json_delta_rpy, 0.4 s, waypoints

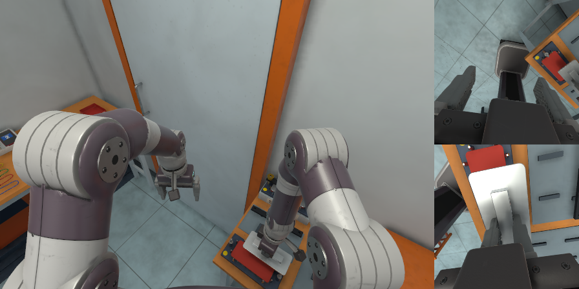R 313 -156 126, 0 -1 -100, 84 -54 1, 22. L 390 138 326, 0 0 -100, 0 -100 0, 94. Base. Camera 25 5 902, 72 4 -69, 5 -100 0

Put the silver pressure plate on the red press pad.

{"right": {"position": {"x": -5.6, "y": 36.3, "z": -41.5}, "rotation": {"roll": 0.5, "pitch": 0.1, "yaw": 0.1}, "grip": 0.14}, "left": {"position": {"x": -0.2, "y": 0.3, "z": 0.0}, "rotation": {"roll": -0.1, "pitch": -0.1, "yaw": 0.0}}, "base": {"forward": 0.0, "left": -0.1, "turn_left": 0.0}}
